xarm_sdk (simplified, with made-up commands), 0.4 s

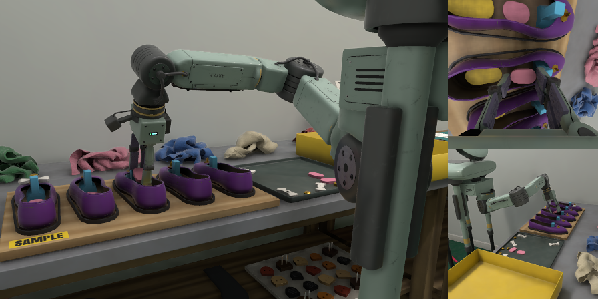R 645 261 916, 39 0 -92, 92 1 39, 48. Base. Camera -140 474 1131, 86 -46 -21, -47 -88 1
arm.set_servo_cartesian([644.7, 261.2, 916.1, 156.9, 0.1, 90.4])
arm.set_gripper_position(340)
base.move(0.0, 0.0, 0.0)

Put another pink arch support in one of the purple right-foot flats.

arm.set_servo_cartesian([644.8, 261.2, 899.1, 156.9, 0.1, 90.5])
arm.set_gripper_position(314)
